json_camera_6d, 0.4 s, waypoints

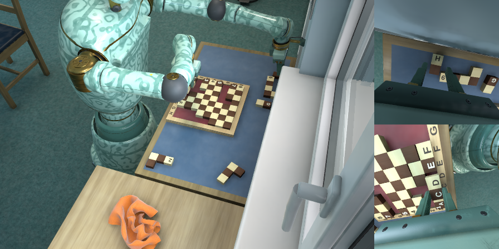R 3 -178 1489, 7 58 81, -94 -22 24, 28. L 405 -241 1521, 18 66 73, -35 74 -58, 45. Base. Camera 1100, -5 -63 -78
{"right": {"position": [0.003, -0.178, 1.489], "rotation": [-0.321, 0.781, -0.536, -0.945, -0.222, 0.242], "gripper": 0.028}, "left": {"position": [0.405, -0.241, 1.521], "rotation": [0.921, 0.151, -0.360, -0.347, 0.739, -0.577], "gripper": 0.045}, "base": [0.000, 0.000, 0.000]}

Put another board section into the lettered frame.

{"right": {"position": [0.004, -0.174, 1.492], "rotation": [-0.329, 0.779, -0.534, -0.942, -0.229, 0.246], "gripper": 0.000}, "left": {"position": [0.405, -0.237, 1.525], "rotation": [0.921, 0.151, -0.360, -0.347, 0.739, -0.577], "gripper": 0.045}, "base": [0.000, 0.000, 0.000]}
